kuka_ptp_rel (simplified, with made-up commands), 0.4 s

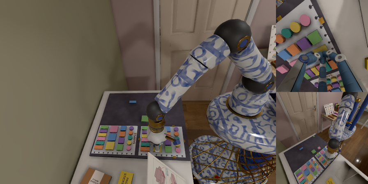R joints -27 37 -2 101 2 42 -7, 490 202 31, 1 0 -100, 86 51 1, 0, tips 0 -5 146, 7 3 146, -3 5 146. Torso joints 519. Base. Camera 473 565 715, 14 -72 -68, -99 -9 -11

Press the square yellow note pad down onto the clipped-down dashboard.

PTP_REL {A1 0.79, A2 0.92, A3 0.02, A4 -4.56, A5 -0.09, A6 3.60, A7 -0.61}
GRIP(27.3)
